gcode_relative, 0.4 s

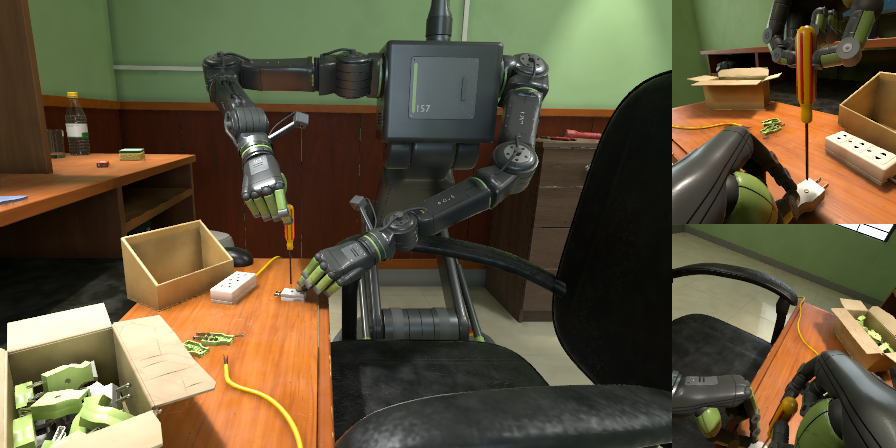R 403 -354 151, -1 36 -93, 100 3 0, 7, tips 17 29 106, 19 56 108, 7 45 63, -10 43 56, -22 41 51. L 404 -331 28, -14 -67 -73, -80 51 -31, 0, tips 18 -37 120, 19 -49 124, 6 -45 63, -10 -43 56, -22 -42 51. Camera 1155 -299 342, -97 4 -24, 4 100 1

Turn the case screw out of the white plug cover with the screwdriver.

T1 G91 G1 X-2.0 Y-2.9 Z-0.2 A0.2 B0.2 C-19.9 S4.1
T1 M100 (middle) 0.0 -0.9 3.5
T1 M100 (ring) 0.1 -1.2 2.3
T1 M100 (little) 0.7 -1.2 2.3
